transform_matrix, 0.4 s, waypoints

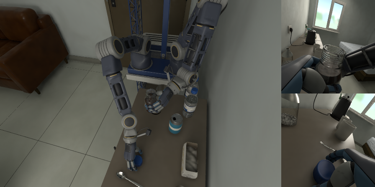R 829 20 16, 3 33 -94, 99 -10 0, 67, tips 12 -1 104, 20 79 105, 5 80 105, -8 34 55. L 626 26 227, 16 -87 -46, -98 -17 0, 37, tips 13 -15 104, 17 -63 105, 4 -66 105, -11 -71 102. Camera 1054 145 804, -62 -22 -76, -27 96 -6
right matrix: 0.100 0.994 0.033 0.829 0.938 -0.105 0.331 0.020 0.332 -0.002 -0.943 0.016; gripper: 0.067; thumb: 0.012 -0.001 0.104; index: 0.020 0.079 0.105; middle: 0.005 0.080 0.105; ring: -0.008 0.034 0.055
left matrix: 0.077 -0.985 0.155 0.626 -0.454 -0.173 -0.874 0.026 0.888 -0.003 -0.460 0.227; gripper: 0.037; thumb: 0.013 -0.015 0.104; index: 0.017 -0.063 0.105; middle: 0.004 -0.066 0.105; ring: -0.011 -0.071 0.102

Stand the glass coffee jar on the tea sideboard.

right matrix: 0.100 0.994 0.033 0.829 0.938 -0.105 0.331 0.020 0.333 -0.002 -0.943 0.015; gripper: 0.056; thumb: 0.012 0.006 0.104; index: 0.020 0.074 0.105; middle: 0.005 0.075 0.105
left matrix: 0.077 -0.985 0.154 0.626 -0.455 -0.173 -0.874 0.027 0.887 -0.003 -0.461 0.227; gripper: 0.022; thumb: 0.016 -0.049 0.092; index: 0.017 -0.043 0.100; middle: 0.003 -0.053 0.102; ring: -0.010 -0.065 0.102
